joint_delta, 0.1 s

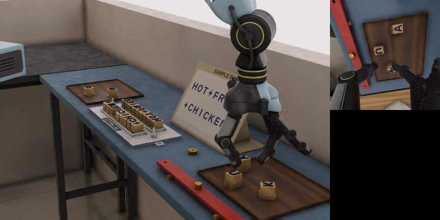R joints 75 48 -1 93 4 38 -35, 240 -710 89, 3 -1 -100, 71 -70 3, 37, tips 0 -31 176, 30 125 157, 0 29 178, -30 123 159. Torso joints 556. Camera -700 -1039 535, 82 47 -33, 50 -87 0

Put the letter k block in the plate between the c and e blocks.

R476532452442544521634499t500501500i500500500m500500500r500502498
